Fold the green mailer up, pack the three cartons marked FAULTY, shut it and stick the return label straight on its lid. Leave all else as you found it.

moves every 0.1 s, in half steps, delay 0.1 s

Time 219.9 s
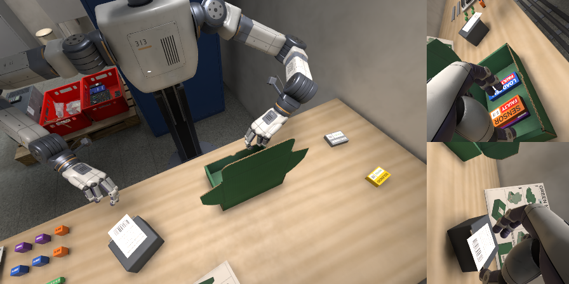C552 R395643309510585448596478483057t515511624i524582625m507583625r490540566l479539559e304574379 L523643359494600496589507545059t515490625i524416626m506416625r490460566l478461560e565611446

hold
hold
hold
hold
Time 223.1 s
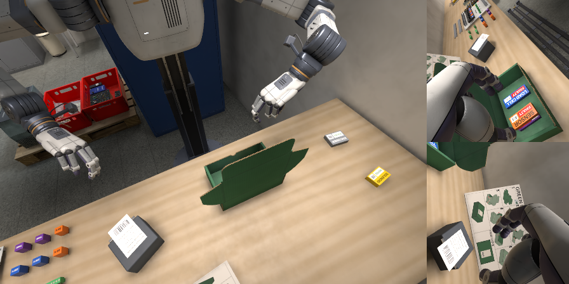C552 R394613319504585447593478472057t515511624i524582625m507583625r490540566l479539559e311544396 L529613358493600498594507534059t515490625i524416626m506416625r490460566l478461560e578579442

hold
hold
hold
hold
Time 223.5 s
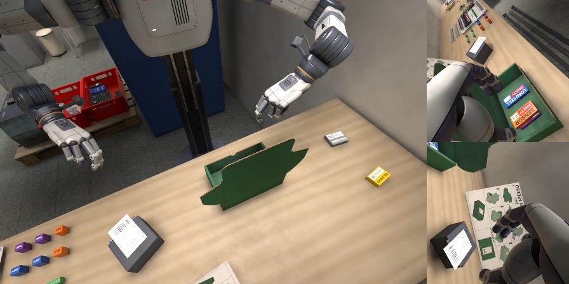C552 R393613323502585447592478469057t515511624i524582625m507583625r490540566l479539559e315544407 L530613357493600498595507531059t515490625i524416626m506416625r490460566l478461560e585579438

hold
hold
hold
hold
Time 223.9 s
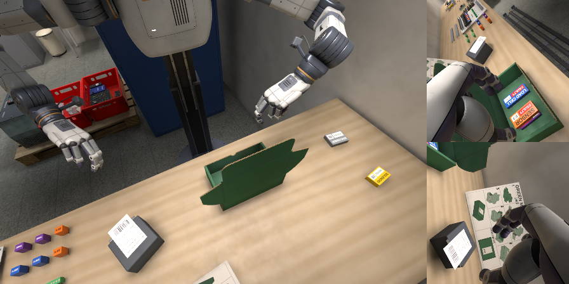C552 R394613323502585447592478469057t515511624i524582625m507583625r490540566l479539559e314544406 L531613357493600498595507531059t515490625i524416626m506416625r490460566l478461560e584579438

hold
hold
hold
hold
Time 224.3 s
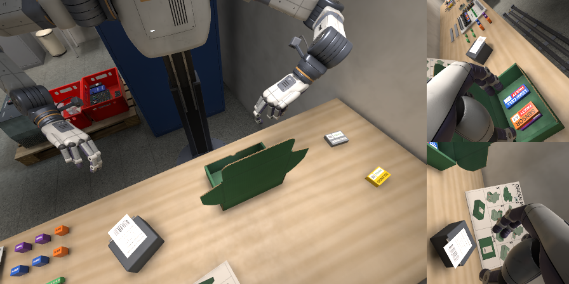C552 R393613323502585447592478469057t515511624i524582625m507583625r490540566l479539559e314544406 L530613357493600498595507531059t515490625i524416626m506416625r490460566l478461560e584579438

R506496494498498499500
R511490481492496498500
R520480466485490494500
R535468453479486492500
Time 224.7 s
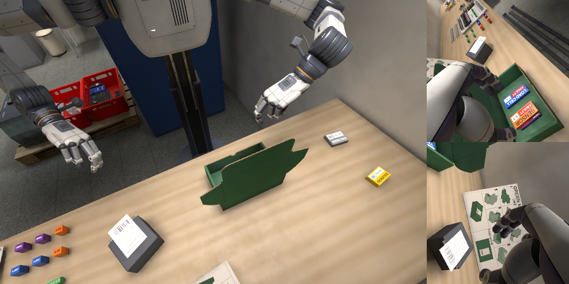C552 R395612321504583444593476471057t515511624i524582625m507583625r490540566l479539559e315544405 L530613357493600498595507531059t515490625i524416626m506416625r490460566l478461560e584579438

R550458446474480489500
R570450444469472486500
R584444448466464482500
R598442456467456481500e528514421 Le500500500
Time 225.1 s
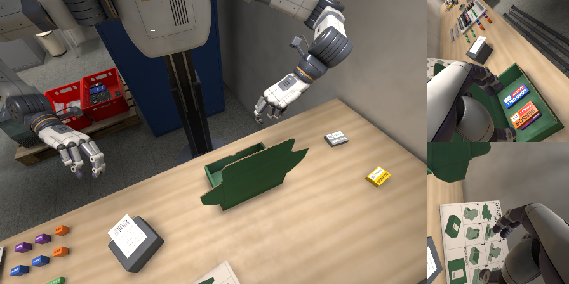C552 R406603311519571432593465490057t515511624i524582625m507583625r490540566l479539559e317545396 L530613357493600498595507531059t515490625i524416626m506416625r490460566l478461560e584579438

R610444472470446480500e536526419
R617454490473438482500e540534417
R619466507478434487500e548538415
R614480523482432492500e557546415
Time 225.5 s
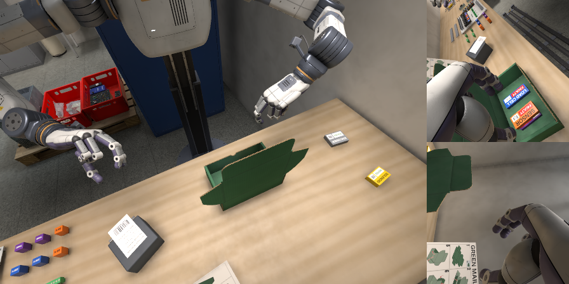C552 R428592306552553433584456531057t515511624i524582625m507583625r490540566l479539559e323550381 L530613357493600498595507531059t515490625i524416626m506416625r490460566l478461560e584579438

R605500534487430499500e565552417
R590518541491432507500e566554427
R575536542495434516500e572560433
R559550537500442523500e576564442
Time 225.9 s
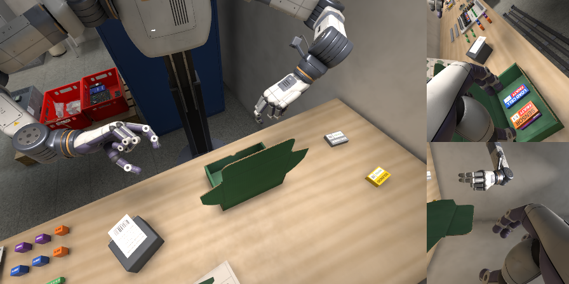C552 R449593314577549459561460568057t515511624i524582625m507583625r490540566l479539559e334559365 L530613357493600498595507531059t515490625i524416626m506416625r490460566l478461560e584579438

R543562530503450530500e574564453
R531568523504458533500e574560460
R520570517505466535500e571558470
R513568510506474536500e567554477
